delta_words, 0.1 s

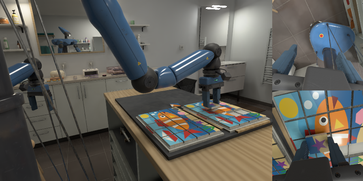R 325 245 653, 5 100 -3, 93 -4 36, 47. L -506 261 753, 0 100 0, 97 0 -25, 94. Base. Camera 1172, -1 25 97, 100 6 0

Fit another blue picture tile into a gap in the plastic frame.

R right 63 up 1 near 10 tipright 1 close 11 L right 0 B500500500
